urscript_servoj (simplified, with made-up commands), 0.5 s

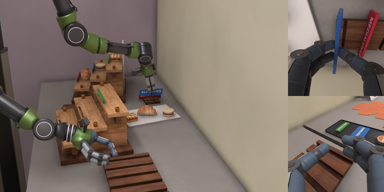R joints 1 -23 80 144 -26 -50, 461 -255 142, 87 -43 -26, -45 -90 0, 21, tips 0 -20 145, 12 18 147, -12 19 147. L joints 29 10 66 -43 -64 -81, 475 516 82, 19 7 -98, -33 94 1, 0, tips 0 10 144, 12 -7 146, -12 -7 146. Torso joints 816. Base. Camera 746 -1242 753, -16 92 -37, 99 17 0
right: servoj([0.0121, -0.4004, 1.3935, 2.5149, -0.4547, -0.8741])
right: rq_move(213)
right: set_thumb([0.000, -0.020, 0.145])
right: set_index([0.012, 0.018, 0.147])
right: set_middle([-0.012, 0.019, 0.147])
left: servoj([0.5137, 0.1830, 1.1578, -0.7431, -1.1255, -1.4108])
left: rq_move(255)
left: set_thumb([0.000, 0.010, 0.144])
left: set_index([0.012, -0.007, 0.146])
left: set_middle([-0.012, -0.007, 0.146])
set_torso([0.816])
set_base([0.000, 0.000, 0.0000])

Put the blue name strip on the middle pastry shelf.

right: servoj([0.0115, -0.3990, 1.3923, 2.5144, -0.4538, -0.8733])
right: rq_move(214)
right: set_index([0.012, 0.019, 0.146])
right: set_middle([-0.012, 0.018, 0.147])
left: servoj([0.3282, -0.1040, 1.7018, -0.6791, -1.2314, -1.7151])
left: set_thumb([0.000, -0.009, 0.134])
left: set_index([0.012, 0.010, 0.138])
left: set_middle([-0.012, 0.010, 0.138])
